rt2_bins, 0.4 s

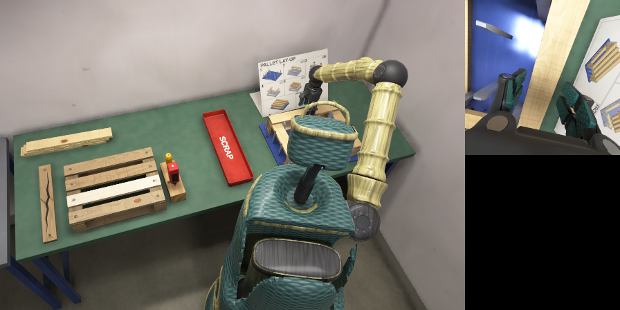R 842 -130 140, 0 0 -100, 91 42 0, 68. Base. Camera -556 226 1568, 59 0 -81, 10 -99 7

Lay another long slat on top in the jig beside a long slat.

0 126 115 144 128 128 168 94 128 128 128
